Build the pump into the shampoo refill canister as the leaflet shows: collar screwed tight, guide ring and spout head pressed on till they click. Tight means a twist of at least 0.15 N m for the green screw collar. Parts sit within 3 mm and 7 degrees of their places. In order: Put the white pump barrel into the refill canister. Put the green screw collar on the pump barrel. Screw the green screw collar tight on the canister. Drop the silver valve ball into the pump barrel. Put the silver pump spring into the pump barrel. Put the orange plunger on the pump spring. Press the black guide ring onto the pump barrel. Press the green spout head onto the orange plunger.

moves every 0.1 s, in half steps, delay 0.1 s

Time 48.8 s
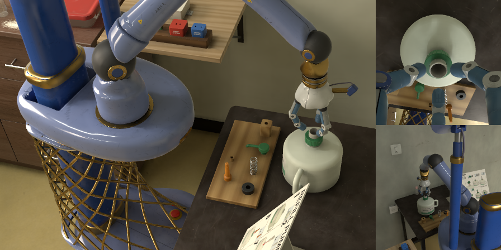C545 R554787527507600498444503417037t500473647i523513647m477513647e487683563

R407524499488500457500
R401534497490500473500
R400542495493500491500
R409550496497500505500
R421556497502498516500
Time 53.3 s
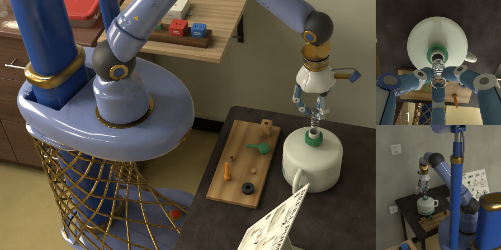C545 R555774527502600499434501425015t500485646i513507646m486508646e487682565

R500500500
hold
hold
R500508500500500498500
R500516500
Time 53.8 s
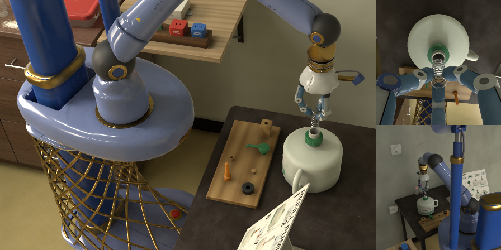C545 R556775527500600500434500425015t500485646i513507646m486508646e489684564

R500520502
R500520500
R500518500
R500516500
R500522500
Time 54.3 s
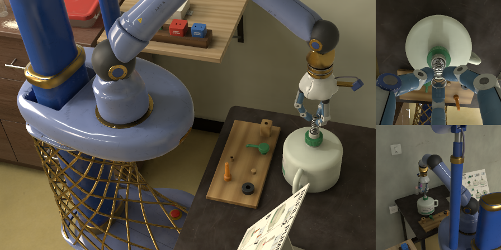C545 R556780528500600500434500425015t500485646i513507646m486508646e490686564

R500528500
R500532500
R500532498
R500524500
R500516500
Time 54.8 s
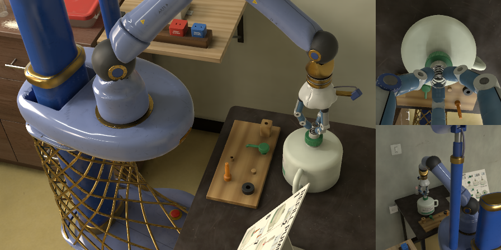C545 R556787527500600500434500425015t500485646i513507646m486508646e492688564

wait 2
R500500500
hold
Rt500506498i492495496m509495496
R500500500500498500500t500502499i497498499m503498499
R500500500500496500500t500499500i500501500m499500500
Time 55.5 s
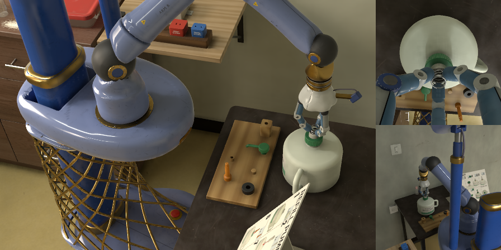C545 R556789528500600500434500425015t500485646i514507646m486508646e493689564

Ri501501500m499501500
R500498500t500498500i502501500m499501500
Rt500498499m498501499
Rt500495500i505503500m495503500
R496490499500502498500t500495500m496502500
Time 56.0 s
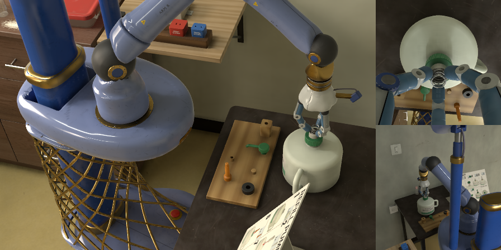C545 R556789528500600500435500424020t500482646i516509647m484509647e493689564

R490482499499504494500
R469486498496502482500
R445498495494500471500t500499500
R423508494491500461500
R406518493488500459500
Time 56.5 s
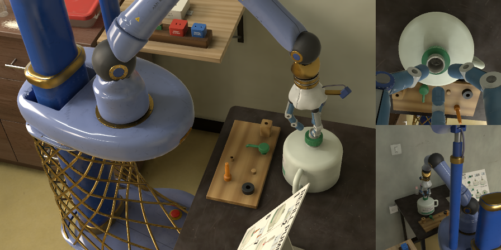C545 R548787527517599497435509425030t500477646i520511647m480511647e479676563

R396526492488500469500
R395530488489502481500
R408530490493502493500
R426526490496500501500
R437526494499500506500
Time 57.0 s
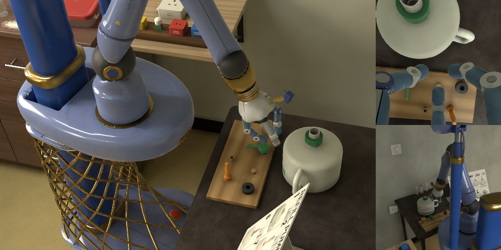C545 R524793524537592489437516424030t500477646i520511647m480511647e461666546

R441524494499500506500
R443526496502500512500
R442528492504500518500
R445530497507500523500
R447532495512500531500
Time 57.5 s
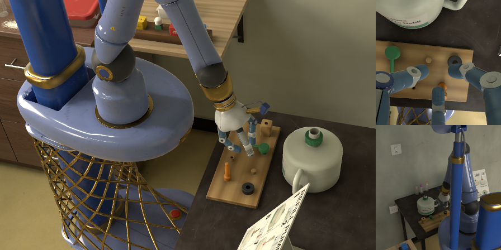C545 R508800522527596490436510424030t500477646i520511647m480511647e461666545

R455530494515500538500
R469524492513500535500
R481518493507500525500
R491510495504500514500
hold
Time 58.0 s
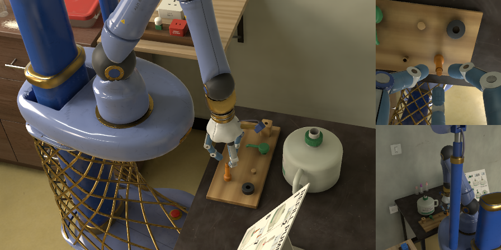C545 R499806521503600499435501424030t500477646i520511647m480511647e474672553

R500500500500500502500
R500500500
R500502500t500503500i497498500m503498500
R500514502t500505500i495497500m505497500
R500526502i495497500
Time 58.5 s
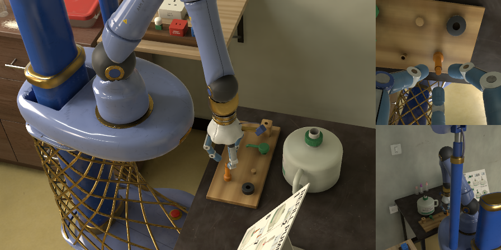C545 R498807521500600500435500424029t500478646i520511647m481511647e475673553

R498536500t500505500i495497499m505497499
R498540500t500505500i495497499m505497499
R498532500t500505500i495497500m505497500
R500520500t500505500i496498500m504498500
R500510500t500505500i496498500m504498500
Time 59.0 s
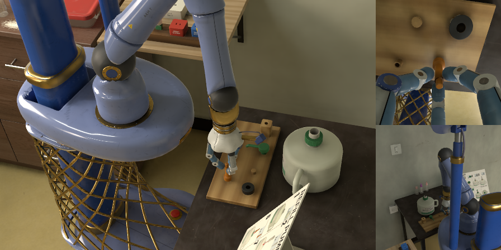C545 R498815521500600500435500424012t500486647i512507646m488507646e482677548

R500506500t500501500i499500500m501500500
Rt500503498i493496497m506496497
R500502500t500507496i488493493m512493493
Rt500510495i485492491m515492491
hold
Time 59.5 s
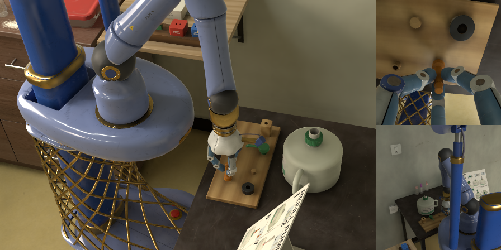C545 R498817522500600500435500424007t500488646i510505647m490505647e483678546

R500498500t500509495
R500490500
R504478499
R514468502497500492500
R529460504492500483500
R545452506488500471500
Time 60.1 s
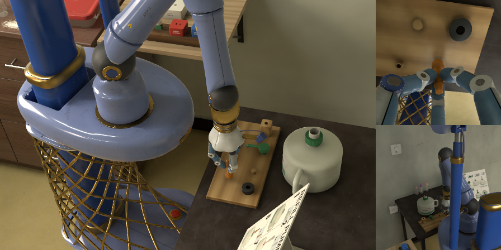C545 R500812522504600498435501424007t500489646i510505646m490505646e477674549

R560444508487500465500
R572438506489500465500
R586432506491500467500
R588432508495498476500
R588436508500498486500
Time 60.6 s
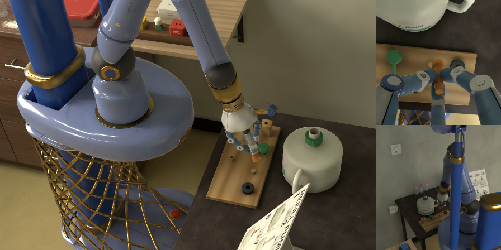C545 R517798523530595490436512424006t500489646i510505646m490505646e464667548

R590438510503500492500e506502548
R594438507504500497500e518508542
R594440507505500509500
R586448506507500523500
R575460506509500533500
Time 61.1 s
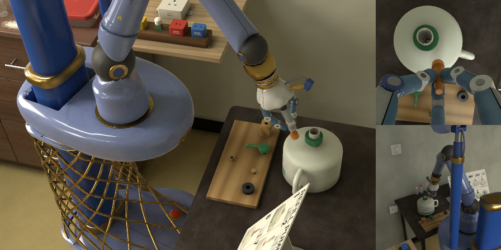C545 R544780526531595493437515424006t500489646i510505646m490505646e471671563

R563472504511498539500
R547484502509500537500
R531498502508500529500
R514504502504500518500i486494492m515494492
R506502501
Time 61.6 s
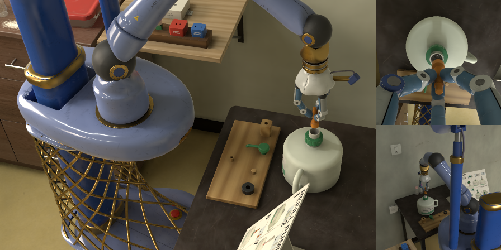C545 R555775527503600499434501424006t500489646i510505646m490505646e487682565

hold
hold
R500502500
R500508500502500500500
R500516500
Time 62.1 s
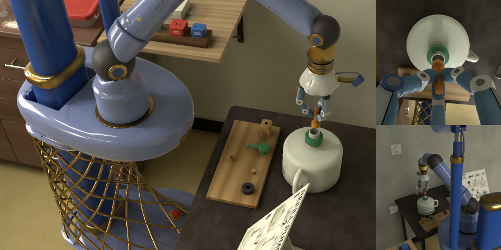C545 R556776527500600500434500424006t500489646i510506647m490506646e489684564

R500520500
R498520500
R498516500
R500514500
R500518500
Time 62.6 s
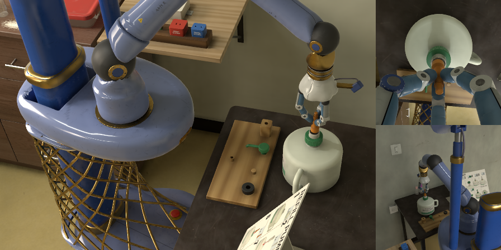C545 R556781527500600501434500425006t500489646i510506647m490506646e491686564

R500520500
R500518500
R500514500
R500510500
R500506500
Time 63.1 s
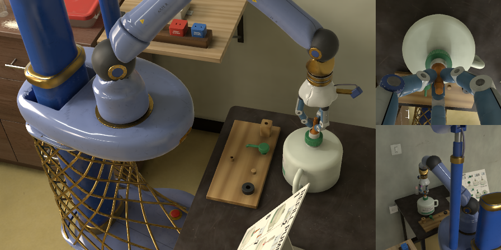C545 R556785527500600501434500425006t500489646i510506647m490506646e492687564

hold
hold
hold
R500500500500498500500t500504498i492497496m508497496
R500500500500496500500t500501500i499500500m501500500
R500498500500496500500t500499500i501500500m499500500
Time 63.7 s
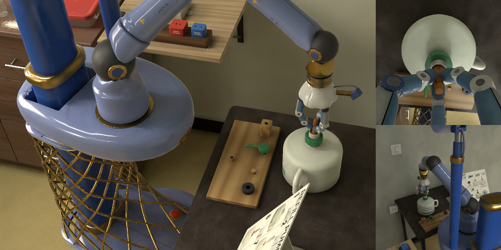C545 R556786528500600501435500424007t500489646i510506647m490506647e492688564

R500498500t500498500i501501500m499501500
Rt500498499i501501499m498501499
R500498500t500497499i502501499
R500488500500502500500t500492500i508505499m492505499
R500476500500504500500t500486501i512507500m488507500
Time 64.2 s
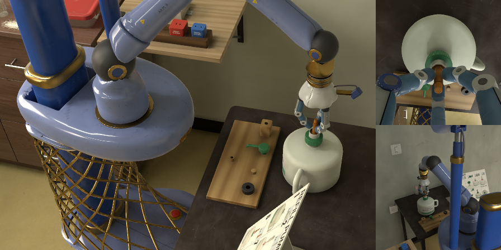C545 R556786528500600501436500423013t500485645i513507646m487507646e492687564

R498462500t500482501i515509500m485509500
R496454499500502498500m488507501
R481456495496500488500t500493500
R464468487495500476500
R441488482491500467500
